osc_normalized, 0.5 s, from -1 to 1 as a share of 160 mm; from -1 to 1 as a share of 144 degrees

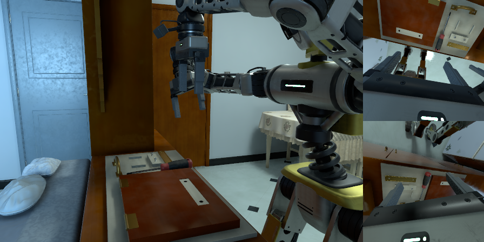R 335 -242 183, -5 34 -94, -45 83 33, 110. L 401 -50 270, 0 0 -100, 0 -100 0, 110. Base. Camera 619 563 298, -30 -94 -17, -95 30 0

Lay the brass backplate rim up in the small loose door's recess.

[0.096, 0.256, 0.007, -0.070, -0.024, 0.086, -1.00, 0.000, 0.000, 0.000, 0.000, 0.000, 0.000, -1.00, 0.000, 0.000, 0.000]
